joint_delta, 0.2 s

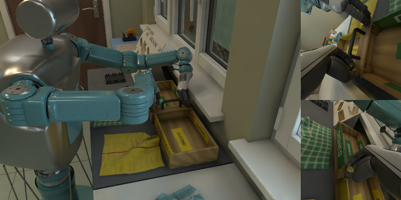R joints 99 1 -101 90 67 -45 33, 458 159 97, 0 1 -100, 40 92 1, 17, tips 12 31 124, 22 59 125, 4 66 126. L joints 70 25 -35 60 84 -91 -99, 625 193 100, 30 -13 -94, 37 93 -1, 16, tips 19 -30 124, 21 -63 126, 3 -59 124. Torso joints 212. Base. Camera 447 -845 735, 0 86 -51, 100 -2 -2

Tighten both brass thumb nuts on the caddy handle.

R501499501491510497492502t500500500i500501500m500502500 L499500497504492505513502t500500500i500499500m500498500 B500500500
